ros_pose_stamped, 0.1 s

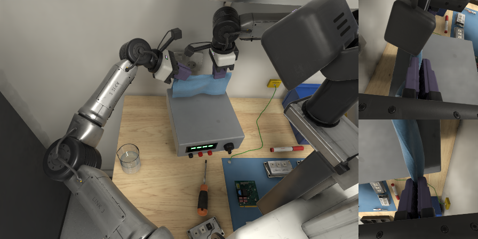R 526 -114 270, -3 -10 -99, 97 -23 0, 5. L 554 0 281, -20 -84 -50, -97 24 0, 4. Base. Camera 67 274 771, 53 -30 -80, -41 -91 7
right_pose: {position: {x: 0.5260, y: -0.1136, z: 0.2702}, orientation: {x: 0.783, y: 0.620, z: -0.041, w: 0.031}}
right_gripper: {position: 0.0046}
left_pose: {position: {x: 0.5541, y: -0.0001, z: 0.2806}, orientation: {x: 0.535, y: -0.682, z: 0.309, w: 0.392}}
left_gripper: {position: 0.0041}
base: {forward: 0.0000, left: 0.0000, turn_left: 0.000}

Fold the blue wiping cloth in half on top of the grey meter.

right_pose: {position: {x: 0.5056, y: -0.1095, z: 0.2522}, orientation: {x: 0.782, y: 0.621, z: -0.042, w: 0.031}}
right_gripper: {position: 0.0000}
left_pose: {position: {x: 0.5332, y: 0.0054, z: 0.2626}, orientation: {x: 0.536, y: -0.681, z: 0.309, w: 0.391}}
left_gripper: {position: 0.0000}
